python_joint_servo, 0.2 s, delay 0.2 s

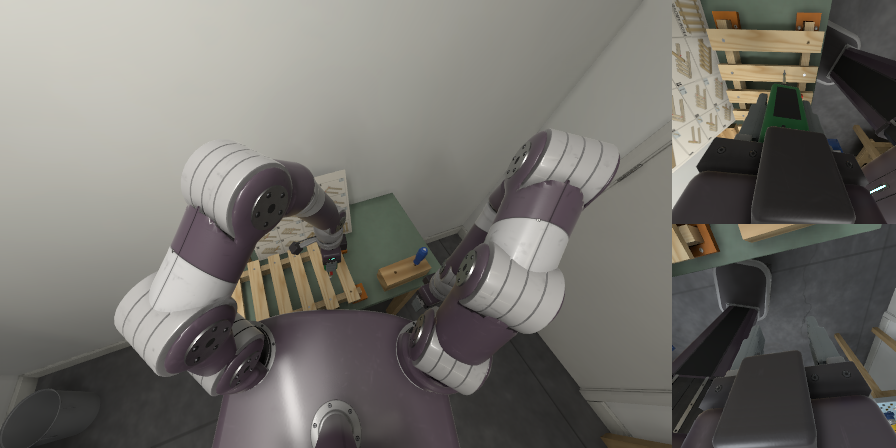R joints 29 24 23 148 1 -16 -50, 211 -273 195, 1 -1 -100, 34 -94 1, 62. L joints -34 7 36 110 -2 27 -44, 317 18 264, 1 1 -100, -98 -17 -1, 46. Torso joints 858. Base. Camera 13 -2 902, 56 0 -83, 0 -100 0
right.servo_j([0.499, 0.419, 0.406, 2.578, 0.023, -0.273, -0.866])
right.gripper.move(0.062)
left.servo_j([-0.598, 0.118, 0.628, 1.922, -0.035, 0.469, -0.766])
left.gripper.move(0.046)
torso.move(0.858)
base.move(0.000, 0.000, 0.000)

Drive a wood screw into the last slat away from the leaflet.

right.servo_j([0.499, 0.419, 0.406, 2.578, 0.019, -0.274, -0.863])
left.servo_j([-0.807, 0.202, 0.612, 1.834, -0.011, 0.488, -0.579])
left.gripper.move(0.036)
